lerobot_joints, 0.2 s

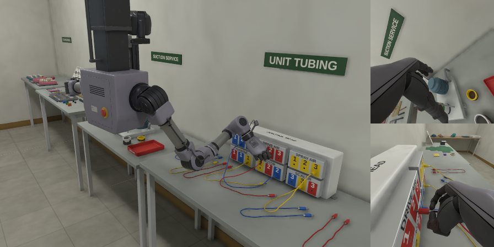R joints 23 14 88 -28 -97 117, 549 -490 122, 51 -15 -85, -44 -89 -11, 0, tips 14 36 108, 21 52 108, 5 43 67, -11 40 59, -27 37 55. L joints -2 81 132 36 -77 46, 469 483 299, 9 34 -94, -98 -12 -14, 96, tips 15 12 123, 26 -105 124, 5 -106 125, -16 -106 122, -40 -102 103. Torso joints 460. Base. Camera -694 -1105 730, 69 66 -31, 69 -72 1
{"right_j1.pos": 23.5, "right_j2.pos": 13.7, "right_j3.pos": 87.5, "right_j4.pos": -27.9, "right_j5.pos": -97.1, "right_j6.pos": 117.4, "right_grip.pos": 0, "right_thumb_x.pos": 14.3, "right_thumb_y.pos": 35.5, "right_thumb_z.pos": 108.1, "right_index_x.pos": 21.3, "right_index_y.pos": 51.8, "right_index_z.pos": 108.5, "right_middle_x.pos": 5.0, "right_middle_y.pos": 43.4, "right_middle_z.pos": 67.4, "right_ring_x.pos": -11.4, "right_ring_y.pos": 40.1, "right_ring_z.pos": 59.3, "right_little_x.pos": -27.1, "right_little_y.pos": 37.5, "right_little_z.pos": 54.6, "left_j1.pos": -1.9, "left_j2.pos": 80.8, "left_j3.pos": 131.5, "left_j4.pos": 36.4, "left_j5.pos": -77.2, "left_j6.pos": 46.5, "left_grip.pos": 100, "left_thumb_x.pos": 15.0, "left_thumb_y.pos": 12.0, "left_thumb_z.pos": 123.1, "left_index_x.pos": 25.9, "left_index_y.pos": -105.4, "left_index_z.pos": 124.4, "left_middle_x.pos": 5.0, "left_middle_y.pos": -106.2, "left_middle_z.pos": 125.3, "left_ring_x.pos": -16.1, "left_ring_y.pos": -106.3, "left_ring_z.pos": 121.7, "left_little_x.pos": -39.7, "left_little_y.pos": -102.0, "left_little_z.pos": 103.2, "t1.pos": 460.3, "forward.pos": 0.0, "left.pos": 0.0, "turn_left.pos": 0.0}

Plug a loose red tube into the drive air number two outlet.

{"right_j1.pos": 23.8, "right_j2.pos": 13.5, "right_j3.pos": 87.3, "right_j4.pos": -28.1, "right_j5.pos": -97.2, "right_j6.pos": 117.3, "right_grip.pos": 0, "right_thumb_x.pos": 17.3, "right_thumb_y.pos": 44.5, "right_thumb_z.pos": 104.1, "right_index_x.pos": 21.3, "right_index_y.pos": 43.8, "right_index_z.pos": 104.5, "right_middle_x.pos": 5.0, "right_middle_y.pos": 43.4, "right_middle_z.pos": 64.4, "right_ring_x.pos": -11.4, "right_ring_y.pos": 40.9, "right_ring_z.pos": 57.5, "right_little_x.pos": -27.1, "right_little_y.pos": 38.5, "right_little_z.pos": 53.0, "left_j1.pos": -2.4, "left_j2.pos": 81.6, "left_j3.pos": 131.5, "left_j4.pos": 36.5, "left_j5.pos": -76.6, "left_j6.pos": 47.1, "left_grip.pos": 100, "left_thumb_x.pos": 15.0, "left_thumb_y.pos": 12.0, "left_thumb_z.pos": 123.1, "left_index_x.pos": 25.9, "left_index_y.pos": -105.4, "left_index_z.pos": 124.4, "left_middle_x.pos": 5.0, "left_middle_y.pos": -106.2, "left_middle_z.pos": 125.3, "left_ring_x.pos": -16.1, "left_ring_y.pos": -106.3, "left_ring_z.pos": 121.7, "left_little_x.pos": -39.7, "left_little_y.pos": -102.0, "left_little_z.pos": 103.2, "t1.pos": 460.3, "forward.pos": 0.1, "left.pos": 0.0, "turn_left.pos": 0.0}
